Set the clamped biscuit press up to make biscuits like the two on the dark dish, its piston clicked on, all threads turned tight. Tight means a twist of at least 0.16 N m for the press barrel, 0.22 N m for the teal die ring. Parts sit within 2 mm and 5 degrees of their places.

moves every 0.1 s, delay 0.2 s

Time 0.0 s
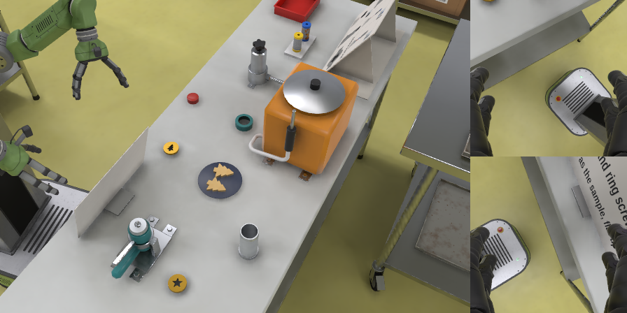C553 R372763439542586527566491425126t518426647i518574647m482574647r482426647e286747453 L396763516513587453412488453126t518574647i518426647m482426647r482574647e320743534

hold
R501496496500502500500t500506500i500494500m500494500r500506500
R502489490500504500500t500512500i500489500m500489500r500511500
R505481482499508500500t500511500i500489500m500489500r500511500
R508473474499512499500t500509499i500490499m500490499r500510499
R511468467499517498500t500506500i500489500m500489500r500511500
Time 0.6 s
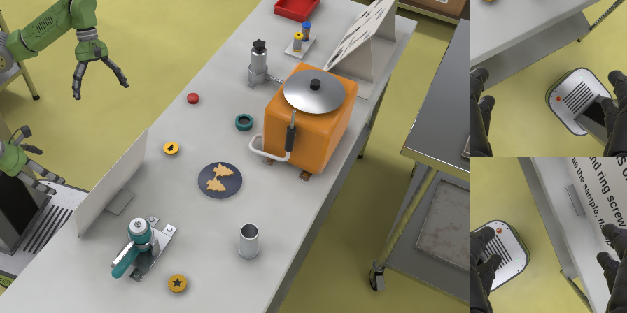C553 R373759435544587524561490421110t518437647i518563647m482563647r482437647e289746452 L396763516513587453412488453126t518574647i518426647m482426647r482574647e320743534

R512466462498520498500t500505500i500489500m500489500r500511500
R512467459498522497500t500505500i500488500m500488500r500512500
R512468458499524495500t500507500i500489500m500489500r500511500
R513470457500525494500t500508500i500489500m500489500r500511500
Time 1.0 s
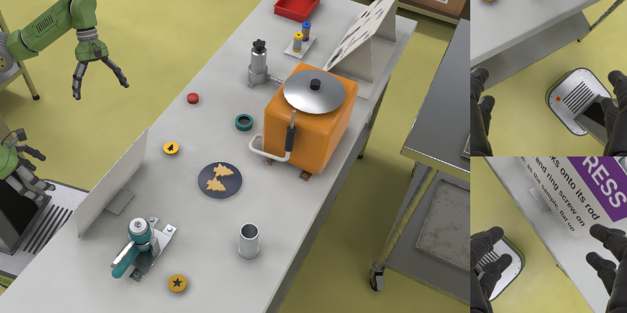C553 R378745419551585509537488408090t518444647i518550647m482550647r482450647e300743446 L396763516513587453413488453126t518574647i518426647m482426647r482574647e320743534

R514471456500525493500t500508500i500488500m500488500r500512500
R514473455499525492500t500509500i500495500m500495500r500505500
R514475454499525491500t500509500i500495500m500495500r500505500
R515478453500524490500t500509500
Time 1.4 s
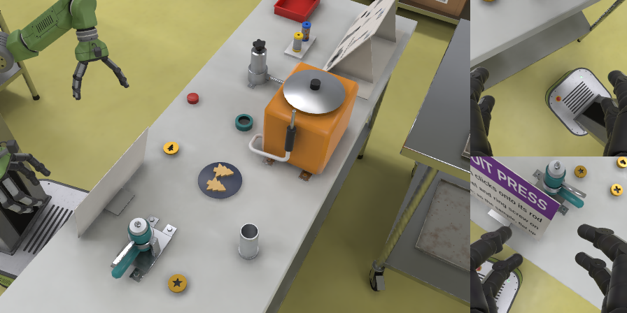C553 R385733399559580489500487401067t518455647i518538647m482538647r482462647e309740439 L396763516513587453413488453126t518574647i518426647m482426647r482574647e320743534

R515481452501523489500t500502500i500494499m500494499r500506499
R515484451501521488500t500513498i500478495m500478495r500522495
R516487450500520488500t500501500i500498500m500498500r500502500
R515491452500518489500t500501500i500506501m500506501r500495501e516504482
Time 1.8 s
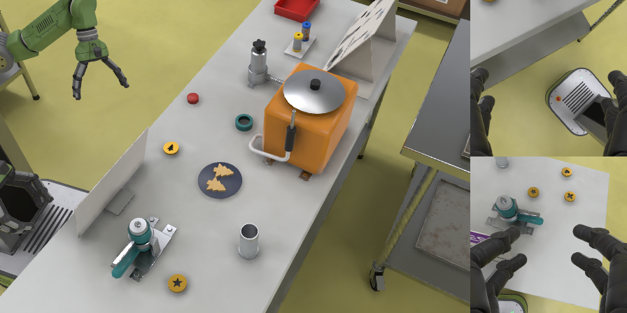C553 R391725378563572471466492406050t518464646i518529646m482529646r482470646e317739430 L396763516513587453413488453126t518574647i518426647m482426647r482574647e320743534

R514495455500515490500i500511502m500511502r500489502
R511498463499511492500
R508499474499508494500
R504501486499505496500
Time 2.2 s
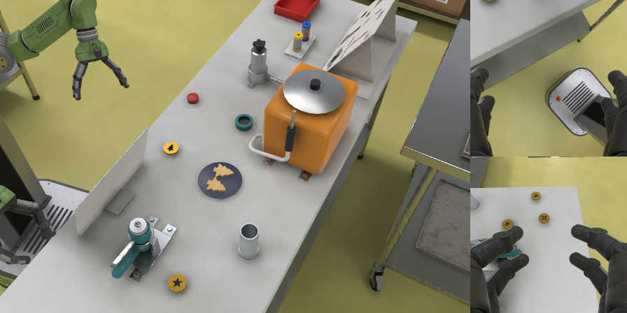C553 R398722359565564458446499416053t518465646i518534647m482534647r482466646e323740423 L397763515513587453413488453126t518574647i518426647m482426647r482574647e321743534

hold
hold
R499499501
hold
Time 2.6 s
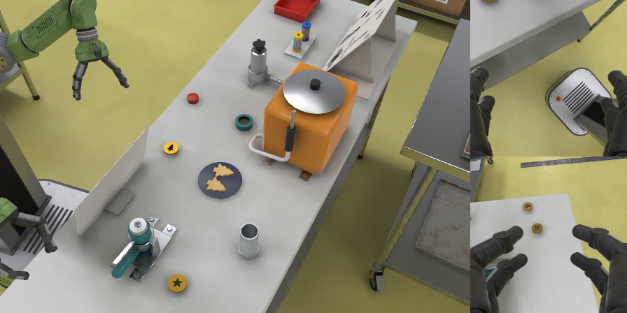C553 R399722355565561455443500418054t518465646i518534646m482534646r482466646e323740422 L396763516513587453413488453126t518574647i518426647m482426647r482574647e321743534

hold
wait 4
B500501500
B503506499
B506515497
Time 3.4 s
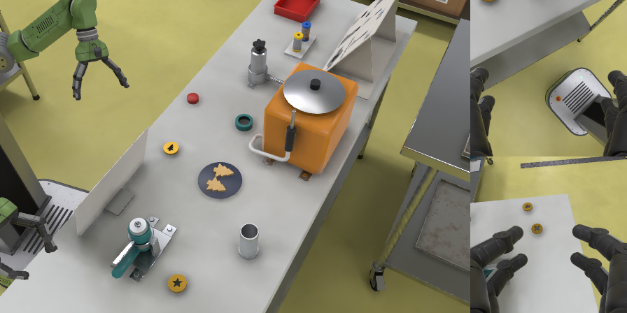C553 R399722355565561455443500418054t518465646i518534646m482534646r482466646e323740422 L396763516513587453413488453126t518574647i518426647m482426647r482574647e321743534

B510526494
B514535493
R504498506 B518543491
B520550490
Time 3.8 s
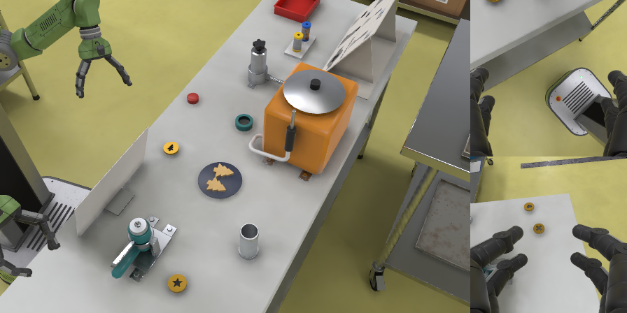C553 R402723359564561454442501419054t518465646i518534646m482534646r482466646e329740430 L401763520513587453412488454126t518574647i518426647m482426647r482574647e328743542

B522556488
B524560488
B526563487
B526564487
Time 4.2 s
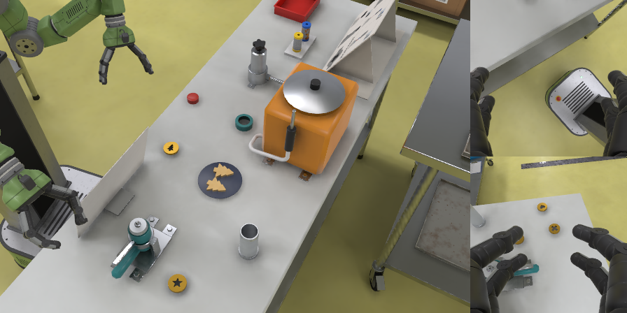C553 R414722375563561452439500421054t518465646i518534646m482534646r482466646e344740448 L418763536511587452411488457126t518574647i518426647m482426647r482574647e346743560

B526563487
B525561488
B523558488
B521552489
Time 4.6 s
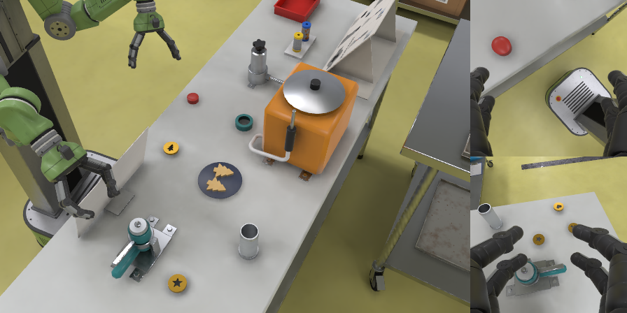C553 R429722393561561450436500423054t518465646i518534646m482534646r482466646e361740468 L440763553509587452409487461126t518574647i518426647m482426647r482574647e368743580

B518546490
B515538492
B512530494
B509520496
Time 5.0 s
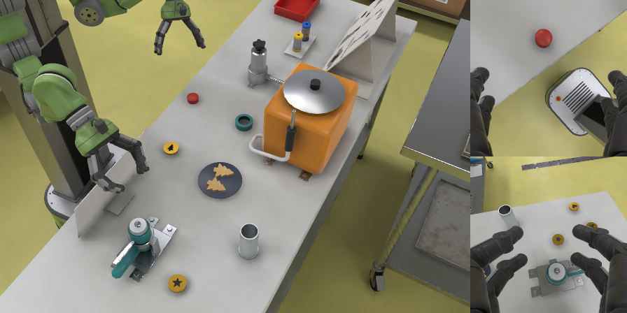C553 R441722407559561447434500425054t518465646i518534646m482534646r482466646e374740483 L457763567507587451408487463126t518574647i518426647m482426647r482574647e384743594

B504510498
hold
hold
hold
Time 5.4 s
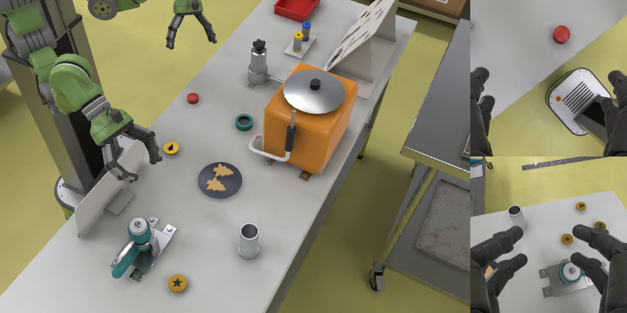C553 R446722411558561447433500426054t518465646i518534646m482534646r482466646e378740486 L463763571507587451407487464126t518574647i518426647m482426647r482574647e389743598

hold
hold
hold
hold
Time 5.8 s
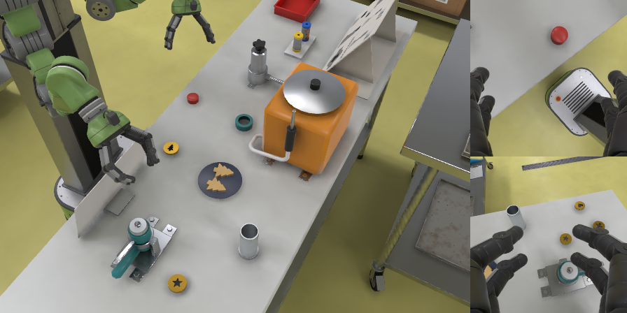C553 R445722410559561447433500426054t518465646i518534646m482534646r482466646e378740486 L462763570507587452407488464126t518574647i518426647m482426647r482574647e389743598

hold
hold
R498499507500498501500
R499499516501496502500
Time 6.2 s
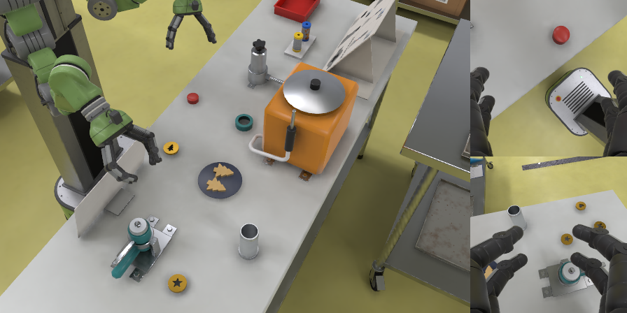C553 R445722411559561447433500426054t518465646i518534646m482534646r482466646e378740486 L462763571507587452407487464126t518574647i518426647m482426647r482574647e389743598

R501501529501492504500
R504502539501489505500
R506504547502486507500
R506507550503483507500
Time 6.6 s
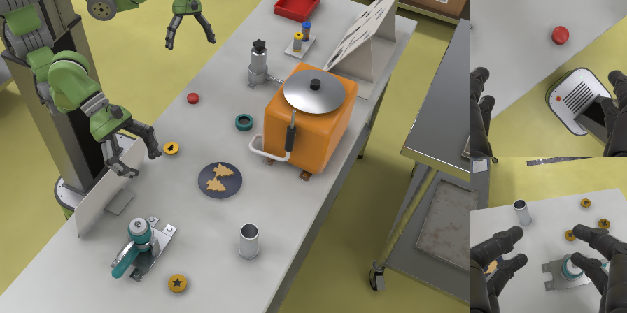C553 R446723419560564453440498420054t518465646i518534647m482534647r482466646e377740490 L462763570507587452407488464126t518574647i518426647m482426647r482574647e389743598

R506509551503481507500
R507511550503480507500e495500512
R507513550503479507500e496500511
R507514549503477506500
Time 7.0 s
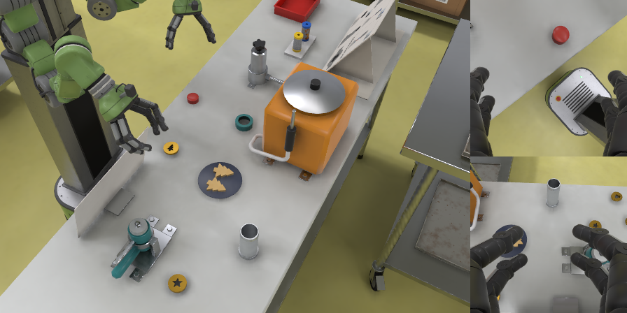C553 R448726441563572470461495408054t518465646i518534647m482534647r482466646e375740497 L462763570507587452407488464126t518574647i518426647m482426647r482574647e389743598

R507515549503476505500
R507518549503476504500
R507519549503475503500
R506519547504475502500e494503507
